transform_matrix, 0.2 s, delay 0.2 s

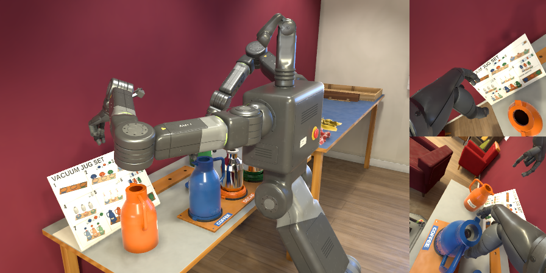R 318 6 287, 0 -1 -100, 26 97 -1, 92, tips 15 -7 124, 24 101 126, 6 100 125, -10 40 66, -22 39 59. L 482 340 402, 1 -1 -100, -100 0 -1, 67, tips 15 -6 124, 24 -88 125, 6 -88 125, -10 -41 66, -22 -39 60. Base. Camera -463 1058 811, 56 -76 -33, -81 -59 -2
right matrix: -0.967 0.257 -0.004 0.318 0.257 0.967 -0.006 0.006 0.003 -0.007 -1.000 0.287; gripper: 0.092; thumb: 0.015 -0.007 0.124; index: 0.024 0.101 0.126; middle: 0.006 0.100 0.125; ring: -0.010 0.040 0.066; little: -0.022 0.039 0.059
left matrix: 0.000 -1.000 0.005 0.482 -1.000 0.000 -0.007 0.340 0.007 -0.005 -1.000 0.402; gripper: 0.067; thumb: 0.015 -0.006 0.124; index: 0.024 -0.088 0.125; middle: 0.006 -0.088 0.125; ring: -0.010 -0.041 0.066; little: -0.022 -0.039 0.060
base: 0.000 0.000 0.000

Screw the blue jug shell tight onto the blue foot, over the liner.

right matrix: -0.988 -0.153 0.002 0.319 -0.153 0.988 0.000 0.006 -0.002 0.000 -1.000 0.286; gripper: 0.093; middle: 0.006 0.101 0.125; ring: -0.010 0.040 0.065; little: -0.021 0.039 0.058
left matrix: 0.000 -1.000 0.005 0.482 -1.000 0.000 -0.005 0.339 0.005 -0.005 -1.000 0.402; ring: -0.010 -0.041 0.065; little: -0.021 -0.039 0.060
